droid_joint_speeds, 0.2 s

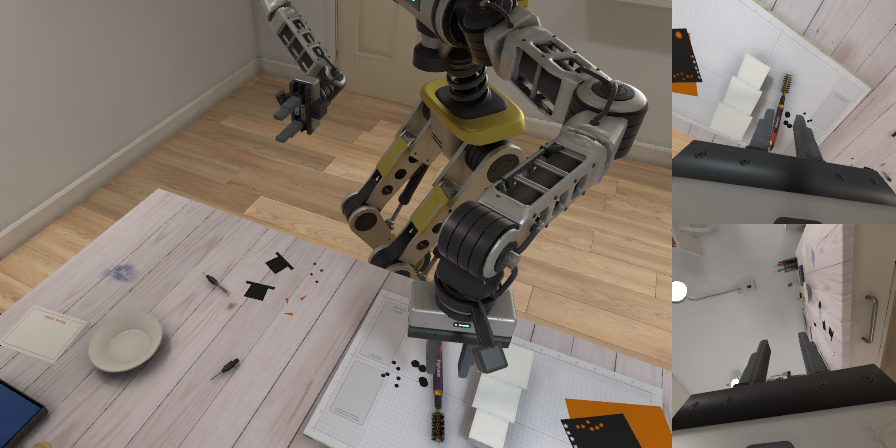R joints 88 14 -133 121 -39 -75 -143, 402 81 136, 70 71 0, 0 0 -100, 40. L joints 59 89 -61 65 89 -87 40, 330 662 116, 1 3 -100, 90 -44 0, 28. Torso joints 341. Camera 566 953 666, -22 -71 -67, -95 31 -1

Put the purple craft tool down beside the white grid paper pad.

[0.00, 0.00, 0.00, 0.00, 0.00, 0.00, 0.00, 0.64, 0.07, 0.00, 0.09, 0.01, -0.07, -0.16, 0.01, 0.74, 0.000]
